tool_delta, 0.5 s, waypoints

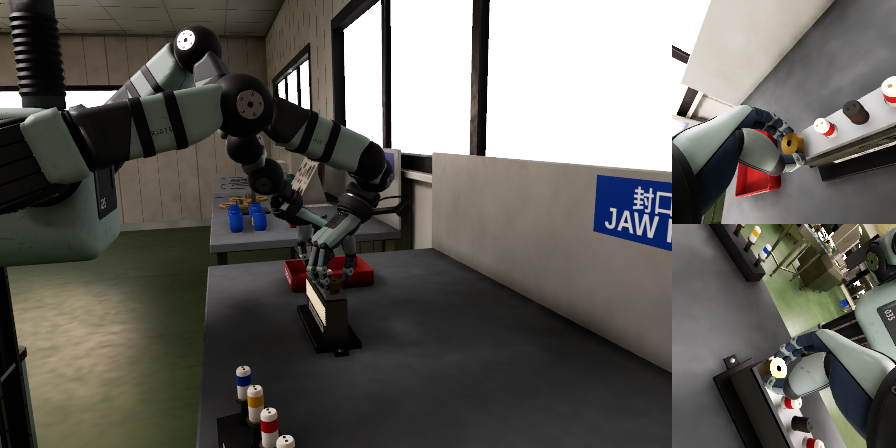R -8 252 835, 0 100 1, -83 0 -56, 26, tips 14 21 104, 20 59 105, 6 61 106, -8 36 47. L -49 257 997, -1 100 2, -84 0 -55, 26, tips 14 -19 105, 20 -59 105, 5 -56 105, -8 -36 47. Base. Camera 1231, 0 18 98, 100 3 0

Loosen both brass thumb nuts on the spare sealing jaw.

R500501501501500609512t499493500i500506500m500505500r500498507 L500501502500500608514t500507500i500494500m500490500r500502507 B500500500
